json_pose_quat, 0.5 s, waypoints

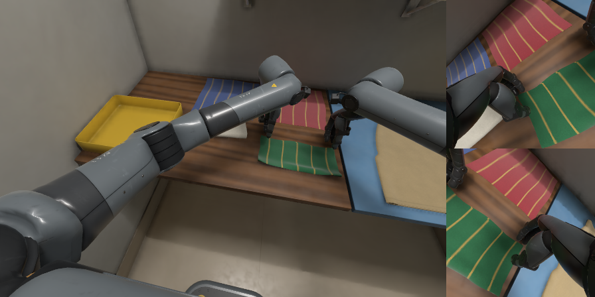R 628 -252 51, -42 0 -91, 91 0 -42, 35, tips 17 21 123, 26 72 124, 6 73 124, -13 40 67. L 638 -44 48, -43 -2 -90, -90 1 43, 35, tips 17 -21 124, 26 -72 124, 6 -73 125, -13 -41 67. Base. Head 11 50. Camera 125 15 547, 62 13 -77, 20 -98 0
{"right": {"position": [0.628, -0.252, 0.051], "rotation": [0.150, -0.690, -0.691, 0.152], "gripper": 0.035, "thumb": [0.017, 0.021, 0.123], "index": [0.026, 0.072, 0.124], "middle": [0.006, 0.073, 0.124], "ring": [-0.013, 0.040, 0.067]}, "left": {"position": [0.638, -0.044, 0.048], "rotation": [0.163, 0.689, -0.691, -0.147], "gripper": 0.035, "thumb": [0.017, -0.021, 0.124], "index": [0.026, -0.072, 0.124], "middle": [0.006, -0.073, 0.125], "ring": [-0.013, -0.041, 0.067]}, "base": [0.000, 0.000, 0.000], "head": [0.199, 0.881]}

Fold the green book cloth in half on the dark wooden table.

{"right": {"position": [0.617, -0.260, 0.085], "rotation": [0.129, -0.699, -0.695, 0.103], "gripper": 0.045, "thumb": [0.017, 0.016, 0.123], "index": [0.026, 0.077, 0.124], "middle": [0.006, 0.077, 0.124]}, "left": {"position": [0.633, -0.051, 0.075], "rotation": [0.138, 0.636, -0.746, -0.139], "gripper": 0.044, "thumb": [0.017, -0.017, 0.124], "index": [0.026, -0.076, 0.124], "middle": [0.006, -0.077, 0.125]}}
